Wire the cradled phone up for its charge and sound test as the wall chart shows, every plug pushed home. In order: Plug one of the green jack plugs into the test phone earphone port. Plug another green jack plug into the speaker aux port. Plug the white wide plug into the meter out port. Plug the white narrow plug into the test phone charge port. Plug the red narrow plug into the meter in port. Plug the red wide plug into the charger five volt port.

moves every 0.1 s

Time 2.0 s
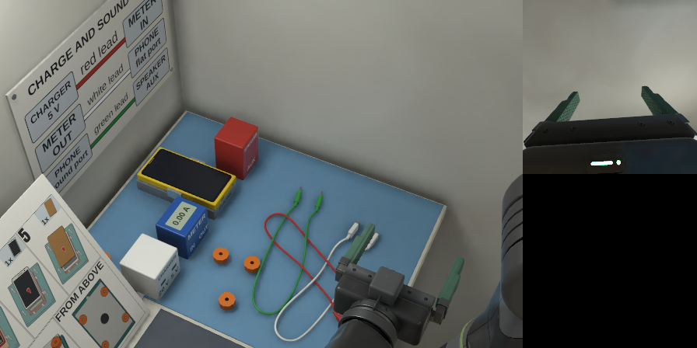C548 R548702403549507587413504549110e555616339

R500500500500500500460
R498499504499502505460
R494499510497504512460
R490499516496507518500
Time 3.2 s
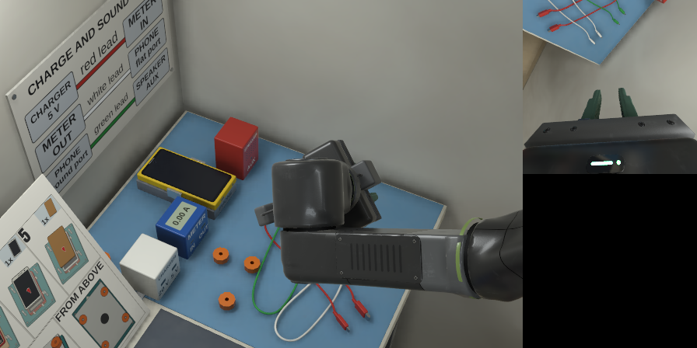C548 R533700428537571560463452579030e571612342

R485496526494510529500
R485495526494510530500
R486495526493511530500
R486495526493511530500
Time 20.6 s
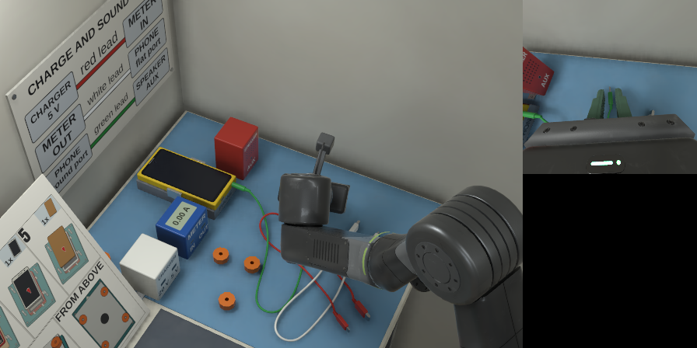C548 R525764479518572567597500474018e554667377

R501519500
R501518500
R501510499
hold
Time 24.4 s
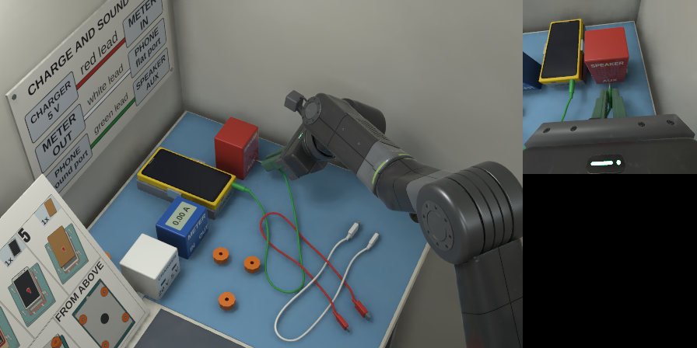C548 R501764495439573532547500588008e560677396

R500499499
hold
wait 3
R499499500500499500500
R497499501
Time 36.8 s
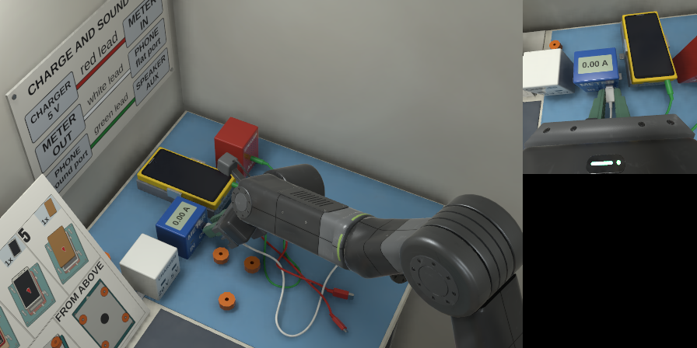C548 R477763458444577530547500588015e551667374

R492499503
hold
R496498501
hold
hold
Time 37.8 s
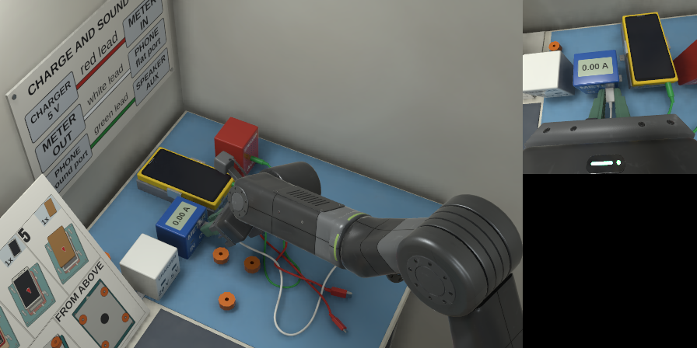C548 R476763458444577530547500588015e550667374

R502499498
R503499498
hold
R502498497
hold
R502498497500500500510
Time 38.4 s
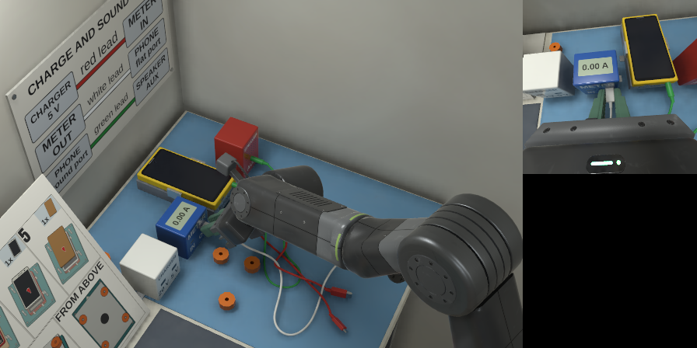C548 R476763458442575532548500588015e551667374

hold
hold
hold
hold
hold
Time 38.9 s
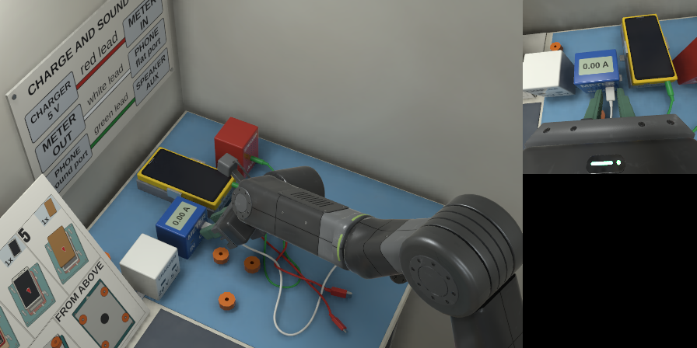C548 R476763458442575531547500588025e551666373

hold
hold
hold
R501499499
R502498499
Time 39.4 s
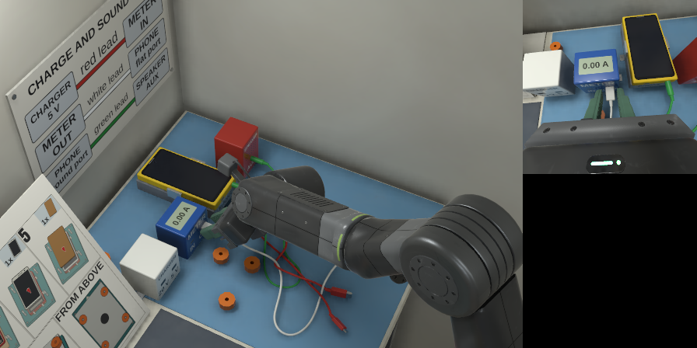C548 R476763458442576531547500588025e551666373

R506491497
R511483494
R515480491
R517482490
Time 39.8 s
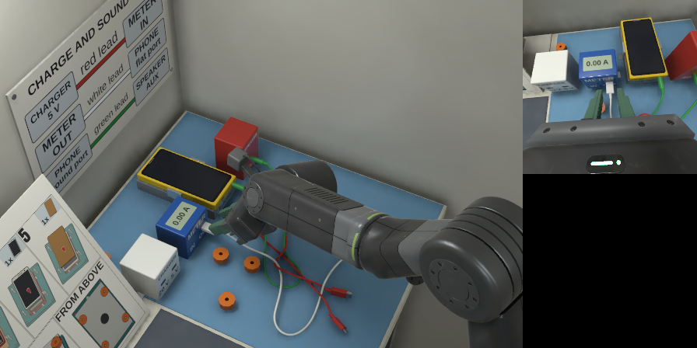C548 R481757455442575531547500588025e555663370

R511489493
R504496497
hold
hold
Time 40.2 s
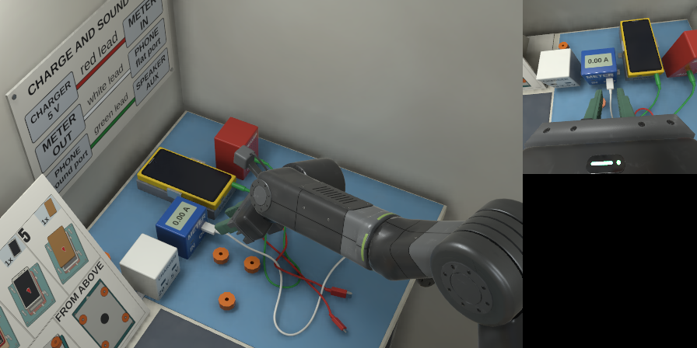C548 R483755454442576531547500588025e558662368

R512499501501508499489
R523500502503517498500
R527499501503520498500
R527499501503521498500
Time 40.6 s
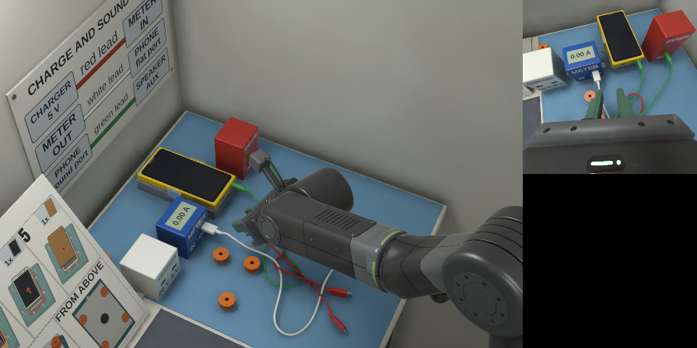C548 R492755456454576546567496574014e560659364

R528500502503521497500
R527500502503521497500
R526500502503521497500
R528500502503522497500
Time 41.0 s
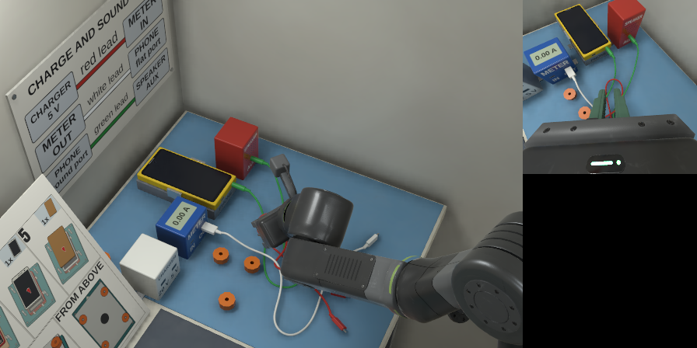C548 R504756457474576560586489550014e561658361

R534499503503526496500
R541499503503531496500
R543500503502533495500
R544502504501534494500
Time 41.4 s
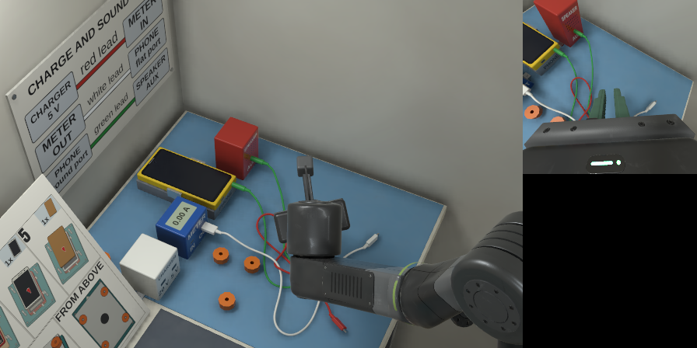C548 R521756458509574566598482507014e561658361

R543503503500534494500
R542505502500533494500
R537508501499529495500
R530510501498525496500
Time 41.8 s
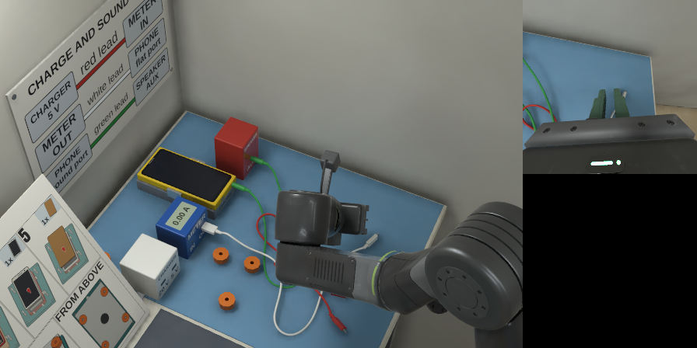C548 R538759459543573554590474464014e556662367

R523512501498521496500
R517513500499517497500
R509509499499510498500
hold
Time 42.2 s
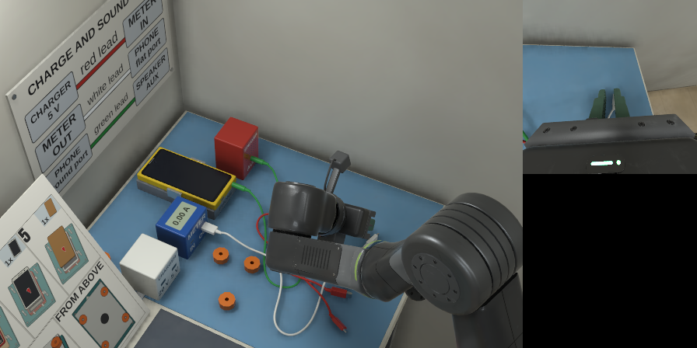C548 R544763460555572542579470447014e552666374

R501499499500501500500
R501499499
hold
hold
R501503499500505500500
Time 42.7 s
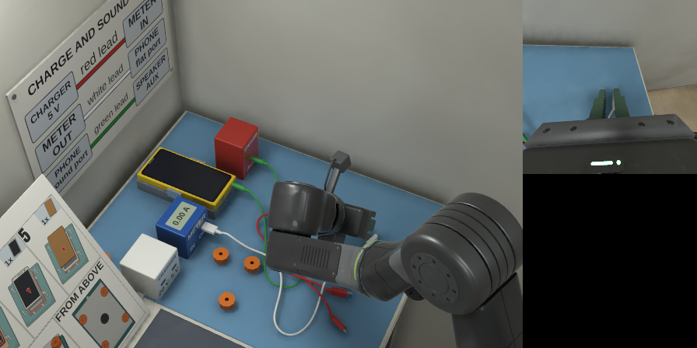C548 R544763460556572542579470446014e552667374

R501507499500510500500
R500509499500512500500
R501508499501511501500
R501508499501507501500
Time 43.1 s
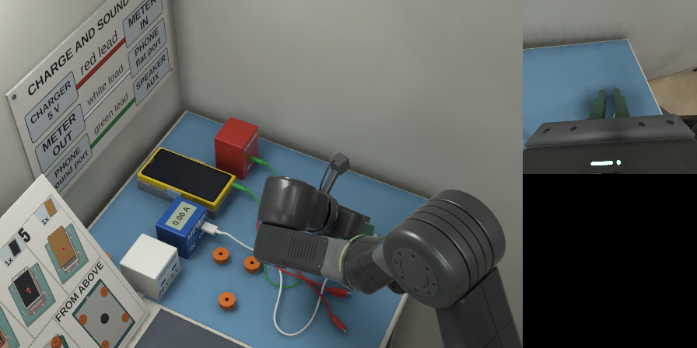C548 R544768460561572533569471434014e548671379

R501508498500503500500
R503504496
R506500494
R508500492
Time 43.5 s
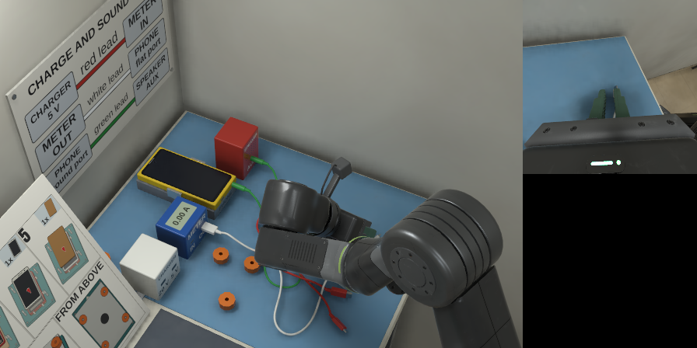C548 R545769458562572532568471433014e547671379

R508502492
R507503493
R507501493
R507499493
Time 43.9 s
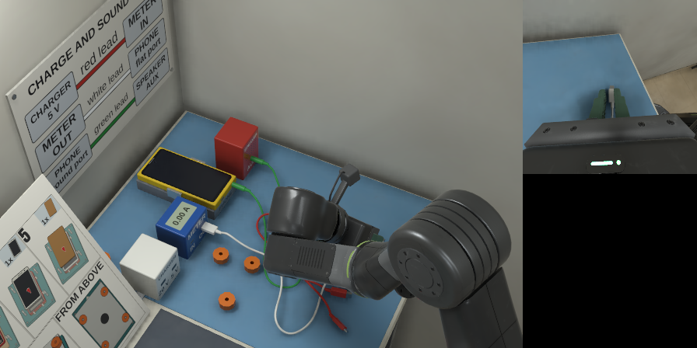C548 R548770456562572531568471433014e549670378

R506499493501500501500
R504500495506500506500
R503501497511500512500
R502502498513500514500
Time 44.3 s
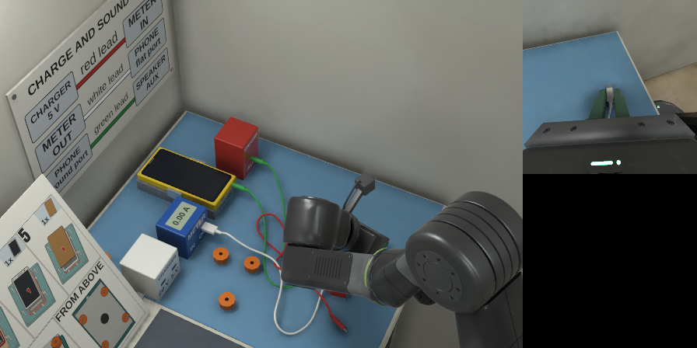C548 R550770454554575540570486430014e553666374

R501502498513500513500
R500501498508500508500
hold
hold
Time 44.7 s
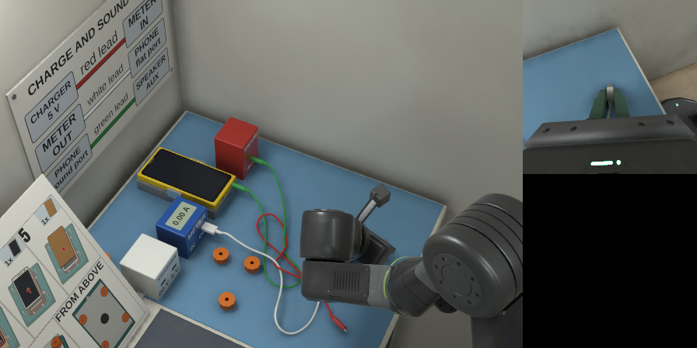C548 R550771454547575547571500429014e556663371

R501499499
R501499499500499500493
R501499499500500500493
R500499499500500500493
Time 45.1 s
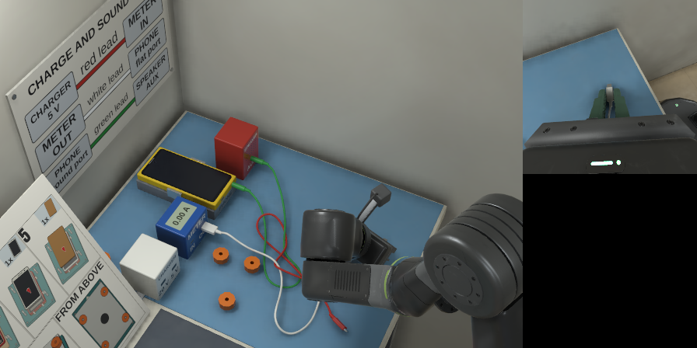C548 R550771454546575547571500430012e557663371

hold
R500499499500500500494
R501499499501500501494
R501499499501500500494
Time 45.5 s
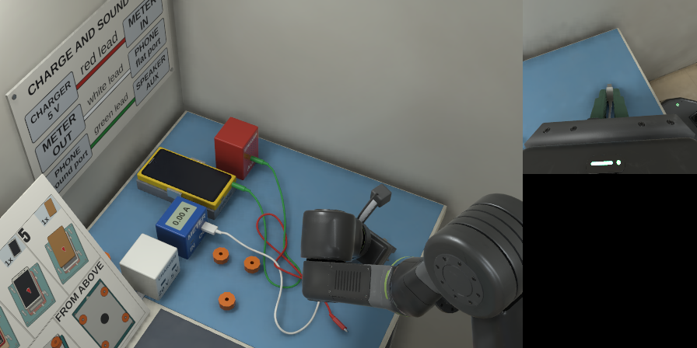C548 R550771454546575547571501430012e557663371

R501499499500500500500
R500500499
hold
hold
R495489501500495500500
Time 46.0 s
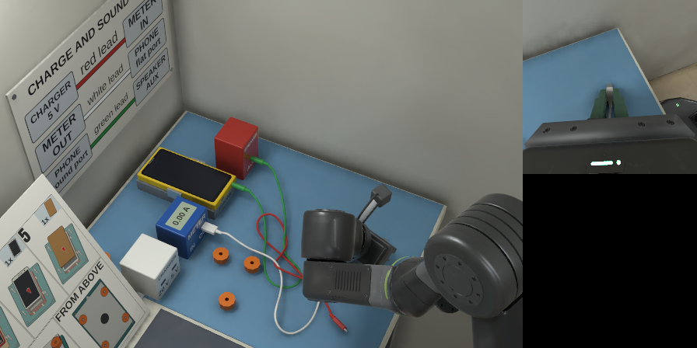C548 R550771454546575547571500430011e557663371

R490479503500489500500
R484479504501483500500
R478485505501477500500
R471490507500472500500
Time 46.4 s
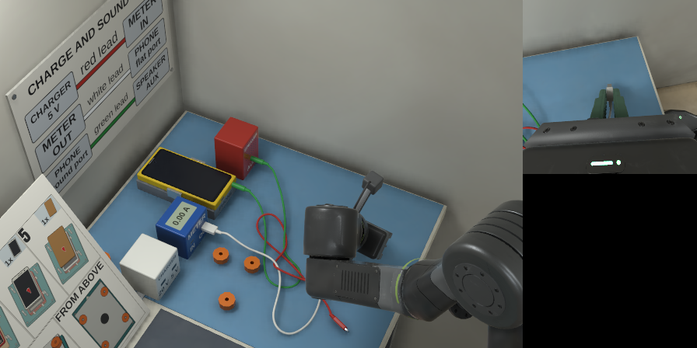C548 R543764456533575557586500449011e561660366

R466492508500469500500
R464494508500468500500
R464495508500467501500
R464497509500467501500
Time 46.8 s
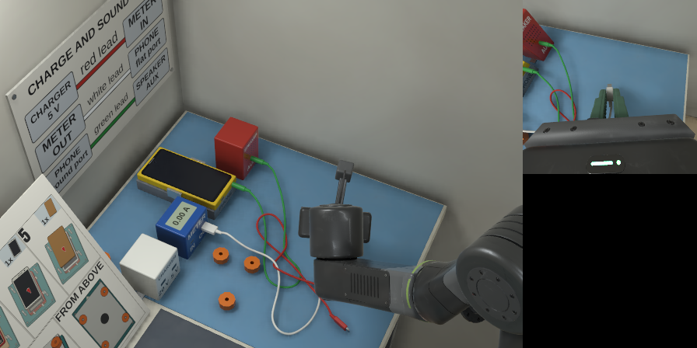C548 R526761461500575566600500501011e564658364

R465498508501468501500
R469498507500473501500
R476498505500478500500
R479499505500480500500
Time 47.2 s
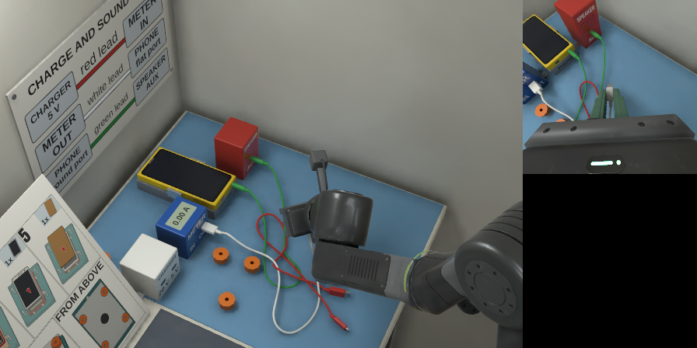C548 R514761463477575562594500535011e563659366

R480499504500481500500
R480500504500482500500
R480500503500482500500
R479500503500481500500
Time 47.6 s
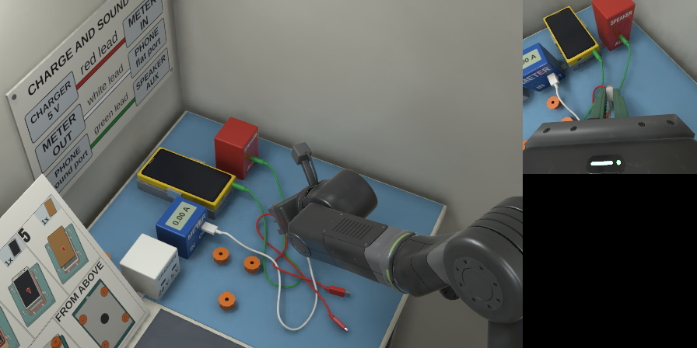C548 R506761466461575553581500559011e561661368

R476501504500478500500
R474503505500476500500
R476503505500477500500
R480504505500480500500
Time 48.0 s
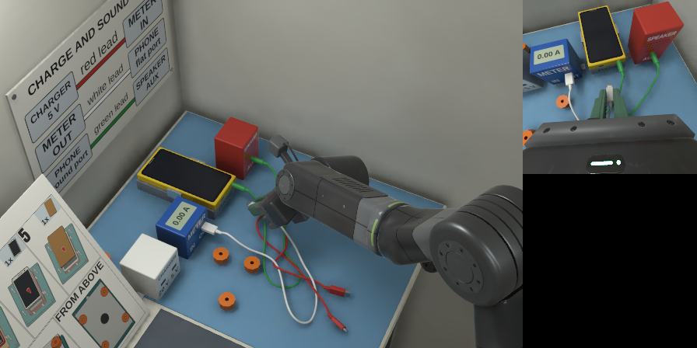C548 R495762469446575538558500582012e559665376

R481503506500486500500
R482502507500492500500
R489501504500496500500
R497500501
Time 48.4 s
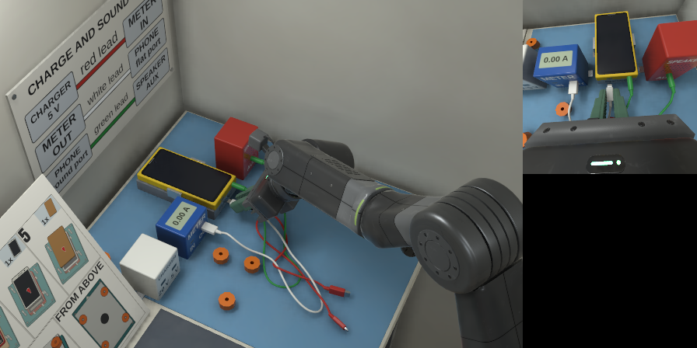C548 R488764471441575529545500589012e555669382

hold
hold
hold
R499498499
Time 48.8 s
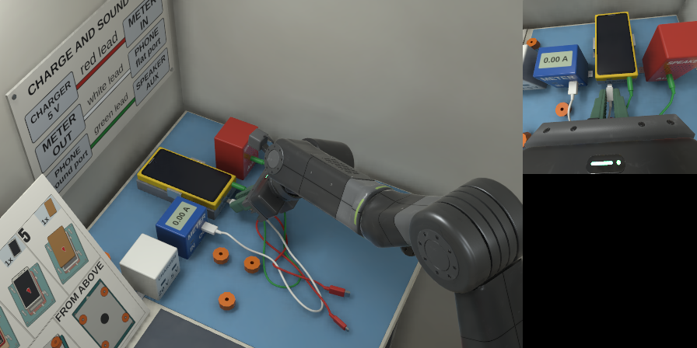C548 R488764472441575529545500589012e555669382

R498498500499500500500
R496498501
R496499502
R495499502
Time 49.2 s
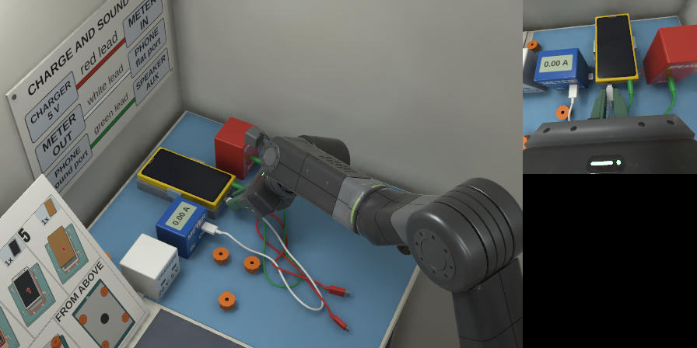C548 R486763472441576528545501589012e554670383

R495499502
R494498502
R492498503
R492498503
